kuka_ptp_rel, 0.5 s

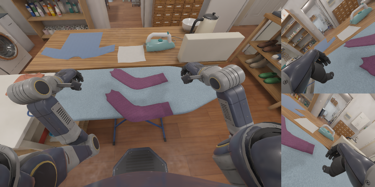R joints 72 45 -65 127 34 -85 24, 466 -268 358, 26 0 -97, 97 0 26, 29, tips 15 25 124, 21 69 125, 4 69 126, -12 70 122, -28 72 109. L joints 11 24 10 127 13 -100 -13, 465 272 359, 26 0 -96, -96 0 -26, 30, tips 15 -24 124, 21 -69 126, 4 -70 125, -12 -70 122, -28 -72 109. Torso joints 556. Base. Camera 104 -8 770, 56 -4 -83, -8 -100 0

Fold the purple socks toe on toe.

R: PTP_REL {A1 -4.87, A2 -3.13, A3 -5.79, A4 5.92, A5 -6.58, A6 -10.24, A7 8.31}
R: GRIP(29.5)
L: PTP_REL {A1 -7.27, A2 0.07, A3 -6.53, A4 -3.46, A5 -3.75, A6 -2.10, A7 3.08}
L: GRIP(30.2)
SET_base({forward -0.1, left 0.4, turn_left 0.00})
